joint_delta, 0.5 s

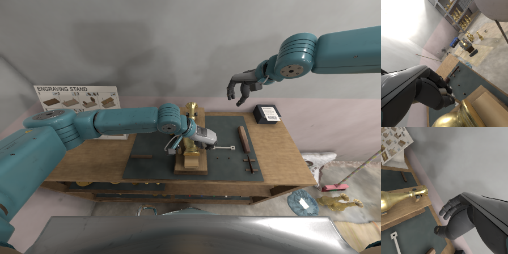R joints 125 46 -126 114 76 -43 51, 494 -172 323, 1 0 -100, 91 41 1, 27, tips 15 26 125, 24 68 126, 6 68 125. L joints 70 24 -89 109 64 -45 -10, 369 -63 185, 17 -11 -98, 5 99 -11, 6, tips 17 -31 125, 23 -50 125, 6 -53 124. Torso joints 414. Base. Head 0 52. Camera 110 0 643, 62 0 -79, 0 -100 0

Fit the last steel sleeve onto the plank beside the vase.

R499499500498501501498500t500500500i500501500m500500500 L495502500490513513484519t499509499i500485500m500487500 B500500500
